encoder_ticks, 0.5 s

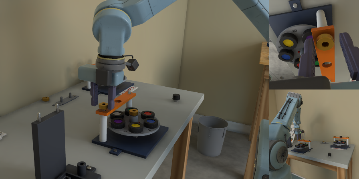R joints -19 41 24 86 -36 66 -64, 538 322 114, 1 1 -100, 100 6 1, 34. Torso joints 506. Base. Camera 224 867 367, 39 -86 -32, -90 -43 5
1832,2512,2320,3026,1637,2797,1323,34,506,0,0,2048

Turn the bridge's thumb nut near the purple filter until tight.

1918,2543,2448,3020,1513,2846,716,34,506,0,0,2048
